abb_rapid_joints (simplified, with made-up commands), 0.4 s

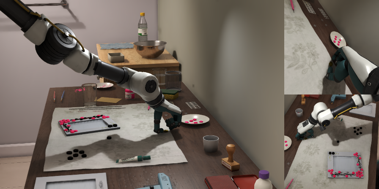R joints 19 39 35 42 -27 -1, 389 -657 682, 0 0 -100, 83 -56 0, 16, tips 17 25 106, 17 68 107, 6 44 74, -10 40 66, -21 39 59. Torso joints 374. Camera -1117 -1075 1249, 91 31 -26, 31 -95 -2
MoveAbsJ [19.1,39.0,35.2,41.9,-27.3,-0.5], v10, fine, tool0;
g_MoveTo 15.8;
Set_thumb [17.1,25.3,106.3];
Set_index [17.2,68.4,107.3];
Set_middle [6.4,43.6,74.0];
Set_ring [-9.8,40.3,66.0];
Set_little [-21.5,39.2,59.4];
Set_torso [374.3];

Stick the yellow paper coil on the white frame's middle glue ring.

MoveAbsJ [19.4,38.9,34.7,41.9,-27.1,-0.9], v10, fine, tool0;
g_MoveTo 8.4;
Set_thumb [17.1,30.3,106.3];
Set_index [17.2,63.4,107.3];
Set_middle [6.4,43.6,74.1];
Set_ring [-9.9,40.4,66.0];
Set_little [-21.5,38.6,59.5];
